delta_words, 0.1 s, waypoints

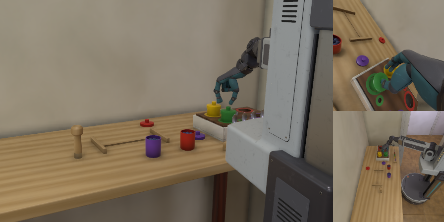R 229 324 1369, 0 100 1, -80 0 60, 31, tips 15 25 122, 24 71 123, 6 71 123, -8 31 76, -18 32 68. Base. Camera 464, 0 26 97, 100 -2 0

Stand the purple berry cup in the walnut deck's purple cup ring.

R left 50 cw 13 open 25t500485500i500514500m500514500r500500501l500501502 B500500500
